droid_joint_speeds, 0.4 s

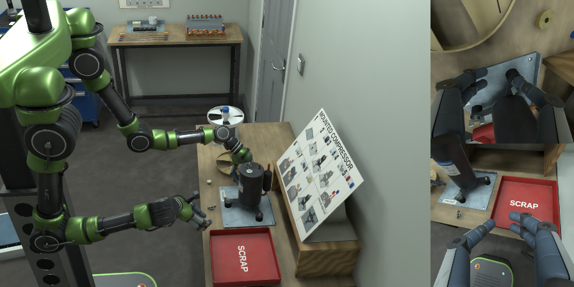R joints -1 -20 125 51 -78 60, 462 -105 982, 68 19 -71, 27 -96 0, 23, tips 0 -20 145, 12 19 147, -12 19 147. L joints 10 16 73 44 -48 137, 663 223 865, 19 -27 -94, 92 -29 27, 44, tips 0 28 145, 12 -33 146, -12 -33 146. Torso joints 711. Base. Camera 419 -1080 2017, 7 81 -59, 100 -8 1

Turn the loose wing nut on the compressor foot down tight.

[0.00, 0.00, 0.00, 0.00, 0.00, 0.00, 0.82, 0.000, 0.000, 0.000, 0.000, 0.000, 0.000, 0.000, 0.000, 0.000, -0.10, -0.01, 0.01, -0.07, 0.07, 0.11, 0.58, 0.000, 0.011, 0.002, 0.000, 0.000, 0.000, 0.000, 0.000, 0.000, 0.000, 0.000, 0.000, 0.000]
